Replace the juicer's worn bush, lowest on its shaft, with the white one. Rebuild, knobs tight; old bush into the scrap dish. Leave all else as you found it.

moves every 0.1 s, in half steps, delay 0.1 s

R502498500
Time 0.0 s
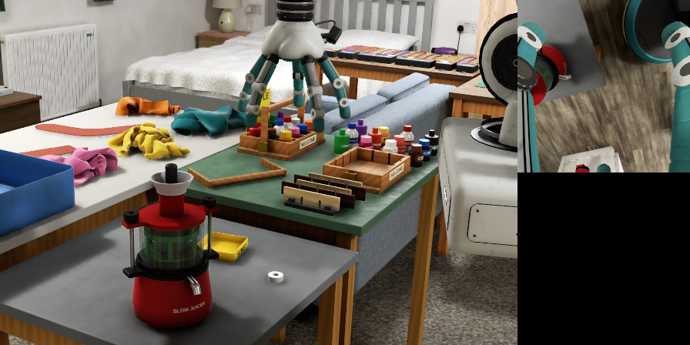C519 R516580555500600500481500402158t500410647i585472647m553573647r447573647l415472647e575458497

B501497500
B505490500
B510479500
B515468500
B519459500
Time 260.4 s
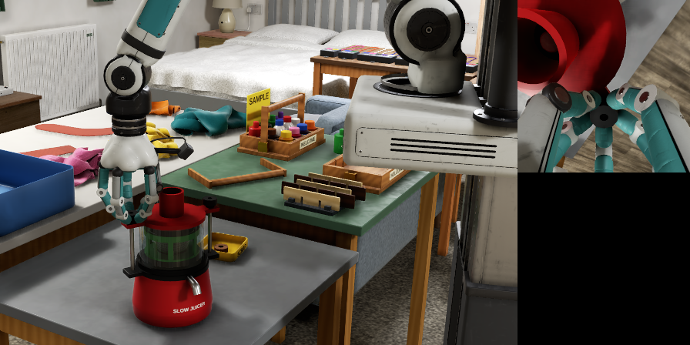C519 R447632570500600500417500444022t500482646i518494646m511515646r489516646l482495646e504484567

R502498502500528500500
R502496502500528500500
R502498502498530500500
R502498502498530502500
R502496502500530502500
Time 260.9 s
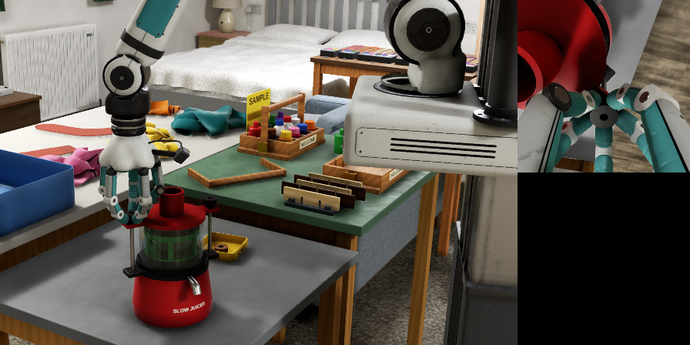C519 R447632570500600500405500469021t500482646i518494646m511515646r489515646l482495646e504485567

R502498502500528500500
R502498502500528500500
R502496502500530500500
R502498502500530500500
R502498502500530500500
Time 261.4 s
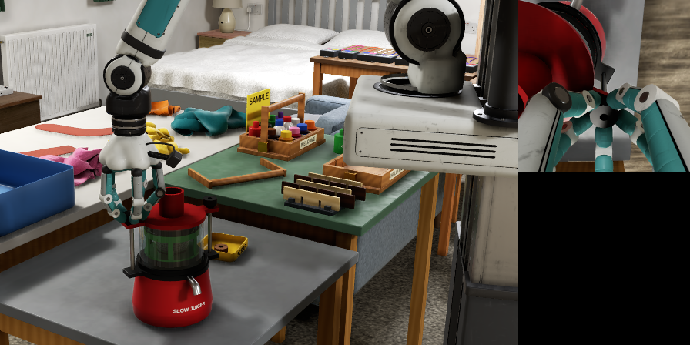C519 R447632570500600500400500495021t500482646i518494646m511515646r489515646l482495646e504484567

R502496502500530500500
R502498502500530500500t500511494i484507491m489487491r509486491l516503492
R502498502500528500500
R502496502500528500500
R502498502500530502500
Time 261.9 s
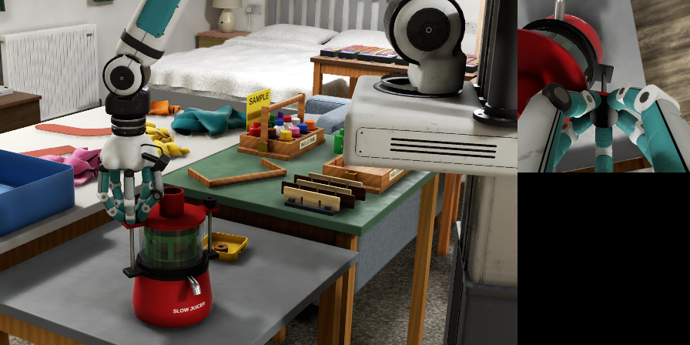C519 R447632570500600500402500522021t500482646i518495647m511515646r489515646l482494646e504485567

R502498502500530502500
R502496502500530500500
R502498502500530500500
R502498502500530500500
R502498502500528500500
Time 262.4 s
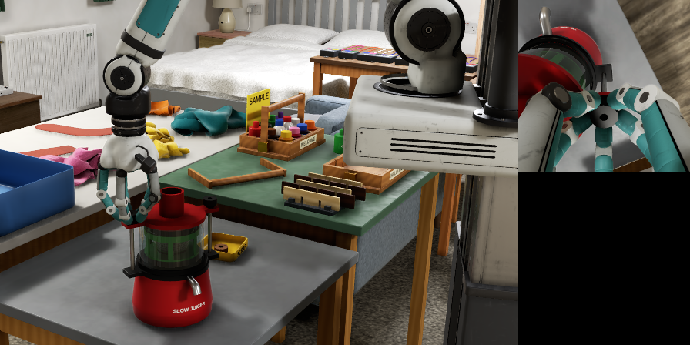C519 R447632570500600500412500548021t500482646i518495647m511515646r489515646l482494646e504484567

R502498502500528500500
R502498502500530500500
R502498502500530502500
R502498502500530502500
R502498502500530500500
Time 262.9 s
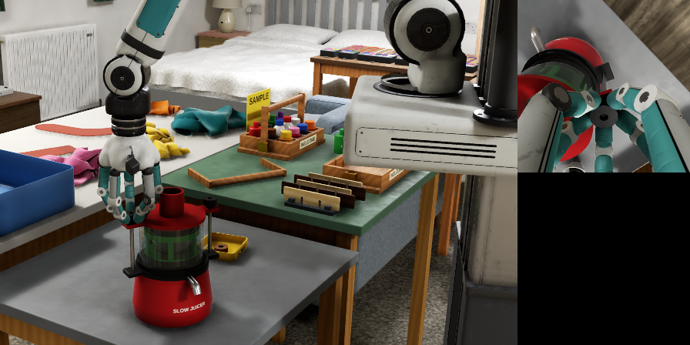C519 R447632570500600500428500569021t500482646i518494647m511515646r489515646l482494646e504484567

R502498502500530500500
R502498502500530500500
R502498502500528500500
R502498502500518500500
Rr508485491l516502491
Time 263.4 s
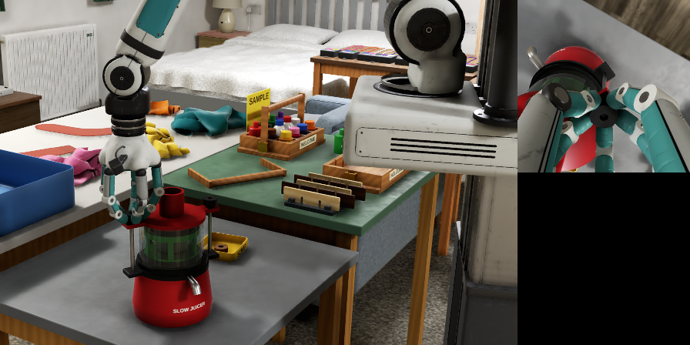C519 R447632570500600500448500585021t500482646i518494647m512515646r489516646l482495646e504485567

hold
hold
R502498502500506502500t500513492i482508489m487486489r509484489l519503489
R502498502500514500500m487485489r510483489
R502496502500518500500
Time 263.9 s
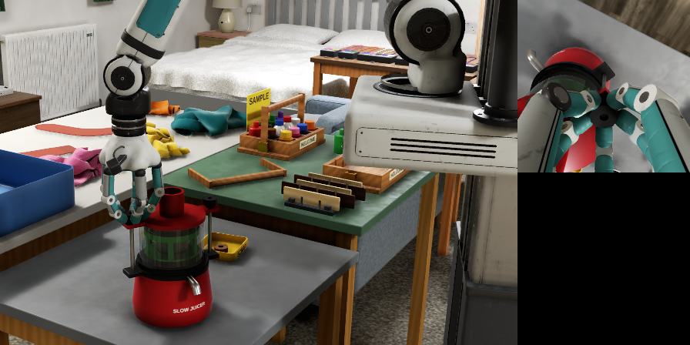C519 R447632570500600500451500587021t500482646i518494647m512515646r489515646l482495646e504484567

R502496502500516500500
R502498502500516500500
R502496502500516500500
R502496502500516502500
R502498502500518502500
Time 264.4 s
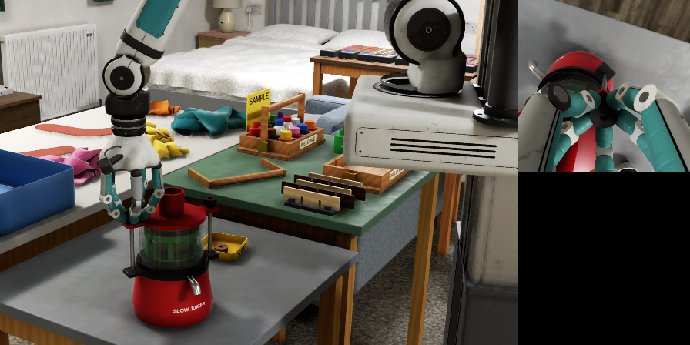C519 R447632570500600500465500593021t500481646i518494647m512515646r490515646l482495646e504485567

R502496502500518500500
R502496502500516500500
R502498502500516500500i482510489m486486489r508483489l519501489
R502496502500518500500
R502496502500518500500
